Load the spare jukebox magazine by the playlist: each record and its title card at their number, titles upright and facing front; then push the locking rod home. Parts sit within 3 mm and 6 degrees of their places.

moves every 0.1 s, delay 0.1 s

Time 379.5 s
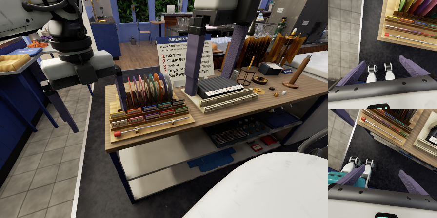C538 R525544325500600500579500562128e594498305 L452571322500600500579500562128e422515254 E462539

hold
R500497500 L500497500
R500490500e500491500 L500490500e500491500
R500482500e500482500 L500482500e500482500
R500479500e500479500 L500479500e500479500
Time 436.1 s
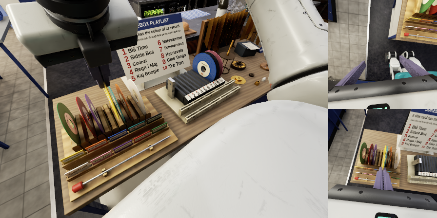C548 R463554315474588539584501554001e539506336 L411568222500600500567500574128e385525157 E459549

R544502530
R544502529500499499500
R544502529
R544502529
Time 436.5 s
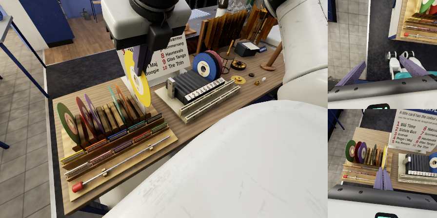C548 R483555329473588539583501555001e564516338 L411568222500600500567500574128e385525157 E459549

R543501529501500499500
R543501529
R543502530
R541502532
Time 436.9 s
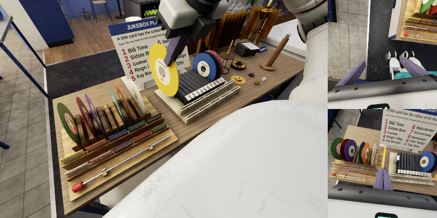C548 R502556342473588539583501556001e587528331 L411568222500600500567500574128e385525157 E459549

R539501534
R536501537500500500500
R533502539500499500500
R531502541
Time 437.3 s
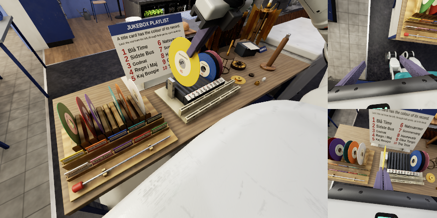C548 R520557357473588538583501556001e601537321 L411568222500600500567500574128e385525157 E459549

R529501543501500499500
R527501544
R527501545
R527501546501500500500
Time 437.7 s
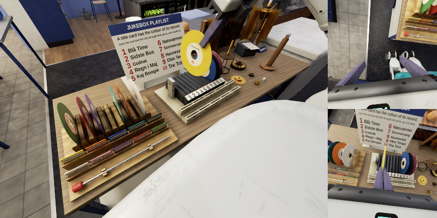C548 R532557373473589538582501557001e605539317 L411568222500600500567500574128e385525157 E459549

R525502545
R523505542
R521509538
R516514529
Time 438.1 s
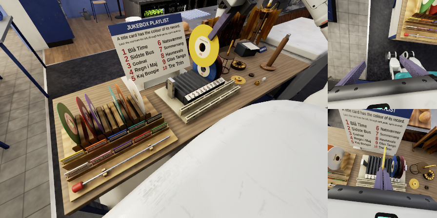C548 R544559393473589537582501557001e603538319 L411568222500600500567500574128e385525157 E459549

R510518521501499500500
R506521515
R504524510501500499500
R503528505
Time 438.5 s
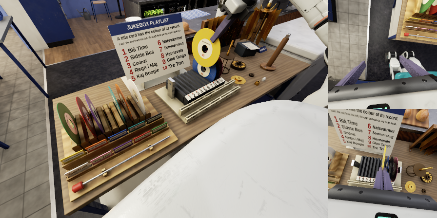C548 R551567406472589537581501558001e602538320 L411568222500600500567500574128e385525157 E459549

R501530502
R500526501
R500520501
R500511500
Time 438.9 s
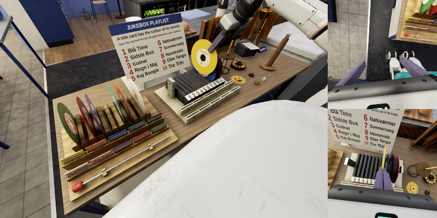C548 R551579407473589538581500558001e604539318 L411568222500600500567500574128e385525157 E459549

hold
hold
hold
R499505500500500501500
